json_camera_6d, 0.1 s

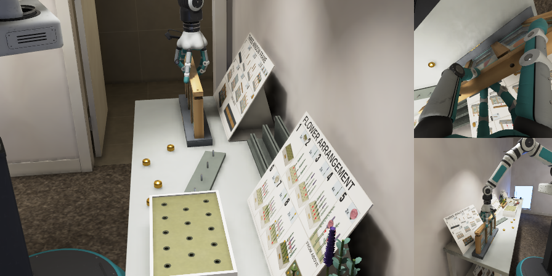R -51 -238 1775, 1 89 45, 99 -7 11, 29, tips 0 -22 146, 107 -34 135, 11 19 145, -11 19 145, -99 -32 141. Base. Camera 784, -2 -89 -45
{"arm": {"position": [-0.051, -0.238, 1.775], "rotation": [-0.128, -0.445, 0.886, 0.992, -0.069, 0.109], "gripper": 0.029, "thumb": [0.000, -0.022, 0.146], "index": [0.107, -0.034, 0.135], "middle": [0.011, 0.019, 0.145], "ring": [-0.011, 0.019, 0.145], "little": [-0.099, -0.032, 0.141]}, "base": [0.000, 0.000, 0.000]}

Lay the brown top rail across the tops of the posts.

{"arm": {"position": [-0.051, -0.234, 1.778], "rotation": [-0.128, -0.445, 0.886, 0.992, -0.069, 0.109], "gripper": 0.014, "thumb": [0.000, -0.001, 0.132], "index": [0.108, -0.035, 0.133], "middle": [0.004, 0.001, 0.135], "ring": [-0.004, 0.002, 0.136], "little": [-0.100, -0.033, 0.140]}, "base": [0.000, 0.000, 0.000]}
